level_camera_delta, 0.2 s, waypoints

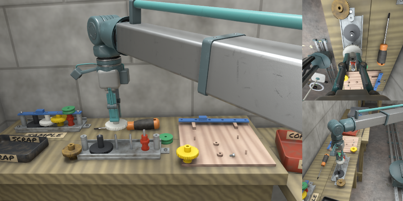R -114 270 629, 0 100 0, 7 0 100, 16. Base. Camera 381, -2 35 94, 100 5 0

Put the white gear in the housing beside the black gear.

R494510499500500500494 B500500500
